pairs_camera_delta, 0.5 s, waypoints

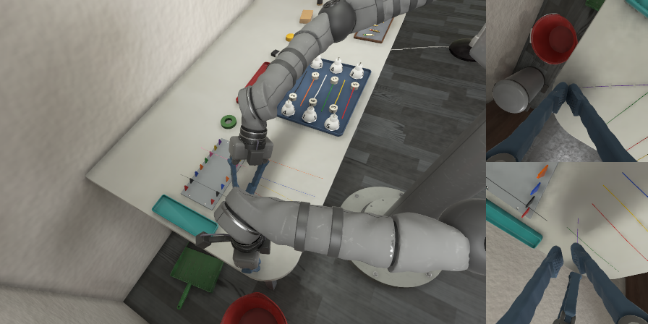R 1 86 678, -13 87 48, 95 -4 32, 14. L 25 251 622, 10 65 76, 14 -76 63, 0. Camera 688, -12 -54 -84

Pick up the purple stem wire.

R: position x=+0 y=+7 z=+8 rotation rx=-0.3 ry=-0.1 rz=+0.7 | L: position x=+1 y=+3 z=+5 rotation rx=-0.2 ry=-0.1 rz=-0.2
